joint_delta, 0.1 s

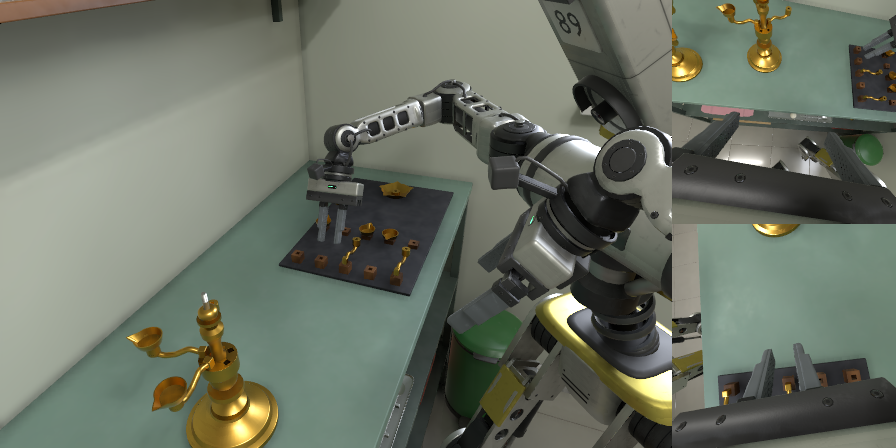R joints 85 104 -91 115 -71 63 -47, 343 -405 137, 30 37 -88, 78 -62 0, 25. L joints 116 46 -76 137 -80 73 -132, 313 47 326, 37 -44 -82, -76 -65 0, 110. Torso joints 413. Base. Camera 593 381 665, -27 -81 -52, -94 34 -3

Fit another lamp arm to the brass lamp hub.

R524575425496509475428500 L495501495505491497503500 T504 B500500500
